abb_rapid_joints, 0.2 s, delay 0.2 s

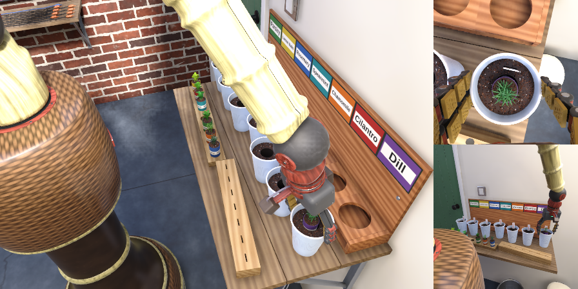R joints 52 37 37 71 26 27 -73, 500 -503 117, 26 -1 -97, -3 -100 0, 88. Torso joints 419. Base. Camera 169 -741 722, 32 64 -70, 86 -50 -6
MoveAbsJ [51.7,36.9,36.7,71.1,25.9,27.5,-72.6], vmax, fine, tool0;
g_MoveTo 87.8;
Set_torso [418.9];
Set_base [0.0,0.0,0.0];

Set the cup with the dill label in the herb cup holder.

MoveAbsJ [50.1,34.7,33.2,71.2,21.7,32.1,-66.3], vmax, fine, tool0;
g_MoveTo 83.1;
Set_base [0.0,-0.1,0.0];
